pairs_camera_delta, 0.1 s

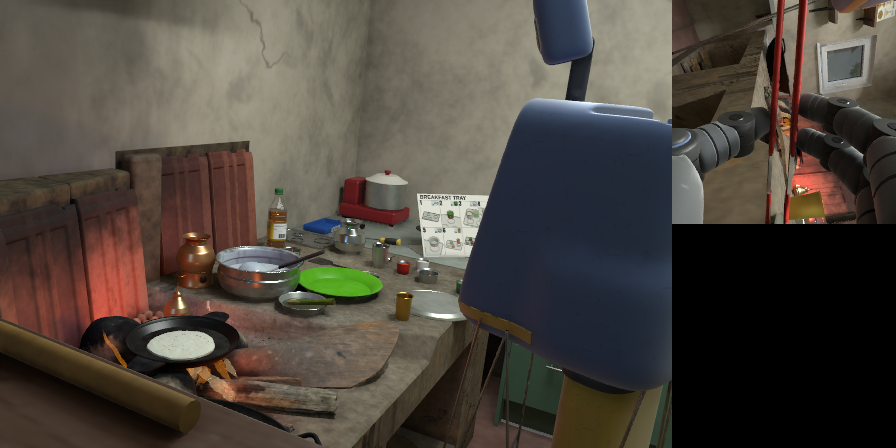R 571 315 1947, -61 10 -78, -8 -99 -7, 18, tips 0 -21 175, 15 19 177, -15 20 176. Base. Camera 748, 8 -97 -23

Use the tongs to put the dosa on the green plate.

position x=+0 y=+0 z=+0 grip=-15 thumb thumb_x=+0 thumb_y=+4 thumb_z=-2 index index_x=+0 index_y=-4 index_z=-1 middle middle_x=+0 middle_y=-1 middle_z=+0
